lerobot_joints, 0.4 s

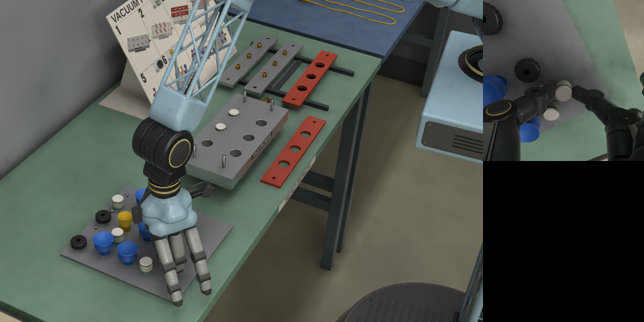R joints -23 60 27 93 -39 36 -69, 575 483 30, -3 2 -100, -77 64 3, 19, tips 0 -22 175, 30 107 169, 0 20 177, -30 108 170. Torso joints 661. Base. Camera 105 1472 1144, 25 -75 -62, -93 -35 5
{"j1.pos": -23.2, "j2.pos": 60.4, "j3.pos": 27.5, "j4.pos": 93.5, "j5.pos": -38.8, "j6.pos": 36.3, "j7.pos": -69.4, "grip.pos": 13, "thumb_x.pos": 0.0, "thumb_y.pos": -22.5, "thumb_z.pos": 175.4, "index_x.pos": 30.3, "index_y.pos": 107.4, "index_z.pos": 169.4, "middle_x.pos": 0.0, "middle_y.pos": 20.1, "middle_z.pos": 177.5, "ring_x.pos": -30.3, "ring_y.pos": 107.7, "ring_z.pos": 170.4, "t1.pos": 661.4, "forward.pos": 0.0, "left.pos": 0.0, "turn_left.pos": 0.0}

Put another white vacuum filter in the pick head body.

{"j1.pos": -22.5, "j2.pos": 58.3, "j3.pos": 28.5, "j4.pos": 94.3, "j5.pos": -37.9, "j6.pos": 37.8, "j7.pos": -69.9, "grip.pos": 3, "thumb_x.pos": 0.0, "thumb_y.pos": -11.8, "thumb_z.pos": 171.6, "index_x.pos": 30.3, "index_y.pos": 95.8, "index_z.pos": 175.7, "middle_x.pos": 0.0, "middle_y.pos": 3.7, "middle_z.pos": 171.7, "ring_x.pos": -30.3, "ring_y.pos": 102.2, "ring_z.pos": 173.1, "t1.pos": 661.6, "forward.pos": -0.1, "left.pos": 0.0, "turn_left.pos": 0.0}
